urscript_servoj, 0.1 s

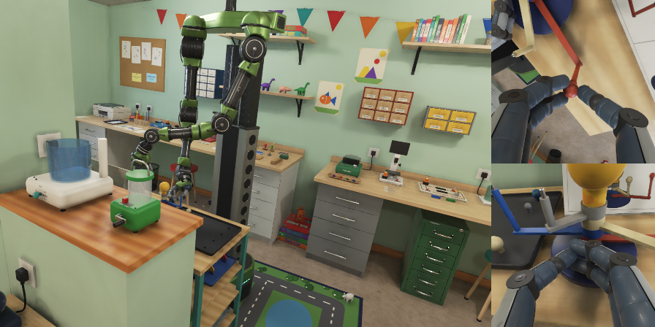R joints -44 -3 34 152 -46 -62, 358 30 793, 86 35 -36, 38 -93 0, 0, tips 0 -5 144, 12 4 146, -12 3 144. L joints -42 12 68 -7 -49 -157, 443 -110 883, -16 -2 -99, 90 -41 -14, 9, tips 0 13 145, 12 -13 147, -12 -12 147. Torso joints 819. Base. Camera 1191 1171 1443, -74 -61 -29, -66 75 11
servoj([-0.7645, -0.0598, 0.5877, 2.6590, -0.8063, -1.0810]) # right
rq_move(255) # right
set_thumb([0.000, -0.005, 0.144]) # right
set_index([0.012, 0.004, 0.146]) # right
set_middle([-0.012, 0.003, 0.144]) # right
servoj([-0.7247, 0.2136, 1.1929, -0.1273, -0.8539, -2.7481]) # left
rq_move(238) # left
set_thumb([0.000, 0.013, 0.145]) # left
set_index([0.012, -0.013, 0.147]) # left
set_middle([-0.012, -0.012, 0.147]) # left
set_torso([0.819])
set_base([0.000, 0.000, 0.0000])

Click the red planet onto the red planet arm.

servoj([-0.7599, -0.0519, 0.5633, 2.6551, -0.8079, -1.0746]) # right
rq_move(254) # right
set_middle([-0.012, 0.006, 0.146]) # right
servoj([-0.7230, 0.2160, 1.1819, -0.1266, -0.8453, -2.7490]) # left
rq_move(255) # left
set_thumb([0.000, -0.010, 0.133]) # left
set_index([0.012, 0.006, 0.138]) # left
set_middle([-0.012, 0.007, 0.139]) # left
set_base([0.000, 0.000, -0.0001])
